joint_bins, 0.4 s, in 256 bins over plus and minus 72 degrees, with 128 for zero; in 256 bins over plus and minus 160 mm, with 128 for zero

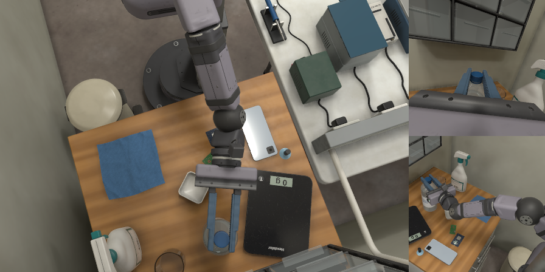R joints -102 60 70 41 -42 -31, 21 776 205, 25 96 -8, 97 -25 0, 32. Torso joints 853. Camera 47 695 987, -4 -20 -98, -98 18 1

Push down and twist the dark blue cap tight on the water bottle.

121 137 109 163 119 100 45 128
